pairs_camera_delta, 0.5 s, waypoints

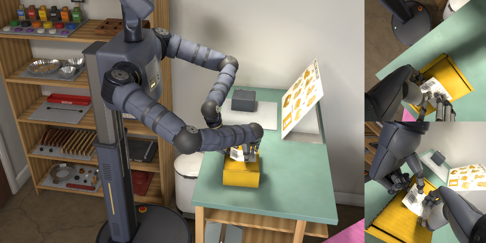R 268 146 1653, 3 84 54, 12 -54 83, 34, tips 15 22 124, 21 70 125, 4 71 125, -13 72 122, -28 75 109. L 216 118 1673, 82 53 19, 55 -66 -52, 10, tips 16 -31 124, 15 -69 126, 7 -43 66, -10 -42 58, -22 -40 53. Base. Camera 1951, -2 -84 -54

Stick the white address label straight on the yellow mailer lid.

R: position x=+0 y=+13 z=+5 rotation rx=-0.8 ry=-0.1 rz=+0.4 grip=+6 thumb thumb_x=-2 thumb_y=+1 thumb_z=+1 index index_x=+0 index_y=+9 index_z=+1 middle middle_x=-1 middle_y=+4 middle_z=+2 little little_x=+0 little_y=+0 little_z=+0 | L: position x=-18 y=-5 z=-1 rotation rx=+0.0 ry=-0.1 rz=+0.4 grip=+8 thumb thumb_x=-1 thumb_y=+5 thumb_z=+0 index index_x=+0 index_y=-3 index_z=-2 middle middle_x=+0 middle_y=+0 middle_z=+8 ring ring_x=+0 ring_y=+1 ring_z=+4 little little_x=+1 little_y=+1 little_z=+3
